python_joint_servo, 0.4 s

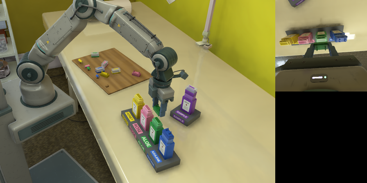R joints 42 38 -37 83 24 67 -62, 297 -519 195, 0 0 -100, -35 -94 0, 47. Torso joints 514. Base. Camera -377 -1025 886, 59 55 -59, 70 -71 4
arm.servo_j([0.732, 0.663, -0.643, 1.450, 0.414, 1.166, -1.078])
arm.gripper.move(0.047)
torso.move(0.514)
base.move(0.000, 0.000, 0.000)

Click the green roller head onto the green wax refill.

arm.servo_j([0.743, 0.698, -0.621, 1.483, 0.434, 1.101, -1.093])
arm.gripper.move(0.040)
